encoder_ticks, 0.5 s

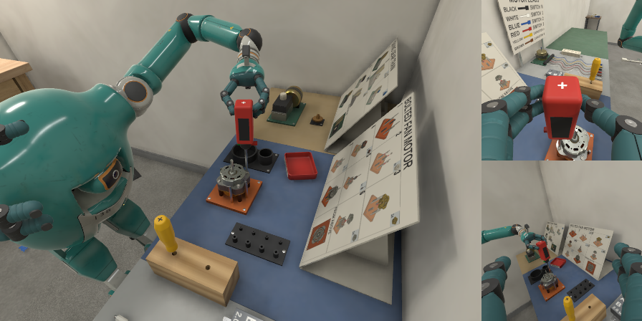R joints 61 69 41 132 109 -71 114, 385 -196 1212, 53 84 -9, 83 -53 -16, 126, tips 0 -75 146, 12 74 147, -12 74 147. L joints 71 116 -34 114 -6 48 -161, 473 213 1072, 27 -89 -37, -96 -29 -1, 35, tips 0 27 145, 12 -26 146, -12 -26 146. Torso joints 348. Base. Camera 697 -286 1387, -33 68 -66, 92 39 -6
2747,2837,2513,3547,3290,1239,3347,126,0,-75,146,12,74,147,-12,74,147,2855,3363,1664,3343,1980,2596,211,35,0,27,145,12,-26,146,-12,-26,146,348,0,0,2048

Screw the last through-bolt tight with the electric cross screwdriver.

2747,2837,2512,3547,3289,1240,3347,126,0,-75,146,12,74,147,-12,74,147,2880,3284,1725,3290,1893,2675,303,21,0,-7,130,12,-1,137,-12,-1,138,348,0,0,2048
